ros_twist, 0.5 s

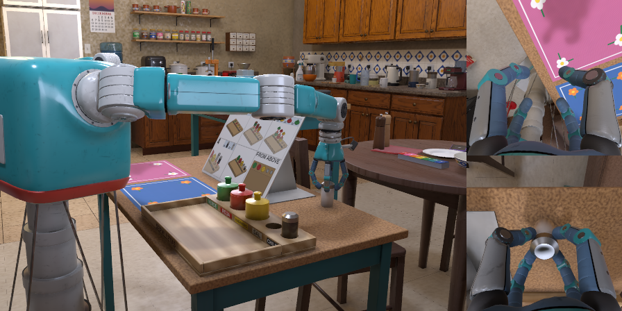R 590 -450 841, 2 0 -100, -91 -42 -1, 33, tips 0 -23 123, 23 0 123, 0 23 123, -22 0 123. L 349 255 954, -1 -1 -100, 100 1 -1, 54, tips 0 34 123, 34 0 123, 0 -34 123, -34 0 123. Base. Camera -464 -1038 1183, 73 65 -21, 67 -74 1

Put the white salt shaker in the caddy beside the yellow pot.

right_twist: {linear: {x: 0.000, y: 0.000, z: 0.024}, angular: {x: 0.00, y: 0.00, z: 0.00}}
right_gripper: {position: 0.017}
right_thumb: {thumb_x: 0.000, thumb_y: 0.009, thumb_z: -0.004}
right_index: {index_x: -0.011, index_y: 0.000, index_z: -0.004}
right_middle: {middle_x: 0.000, middle_y: -0.008, middle_z: -0.003}
right_ring: {ring_x: 0.011, ring_y: 0.000, ring_z: -0.005}
left_twist: {linear: {x: 0.000, y: 0.000, z: 0.000}, angular: {x: 0.00, y: 0.00, z: 0.00}}
left_gripper: {position: 0.054}
left_thumb: {thumb_x: 0.000, thumb_y: 0.000, thumb_z: 0.000}
left_index: {index_x: 0.000, index_y: 0.000, index_z: 0.000}
left_middle: {middle_x: 0.000, middle_y: 0.000, middle_z: 0.000}
left_ring: {ring_x: 0.000, ring_y: 0.000, ring_z: 0.000}
cmd_vel: {linear: {x: 0.000, y: 0.000}, angular: {z: 0.000}}
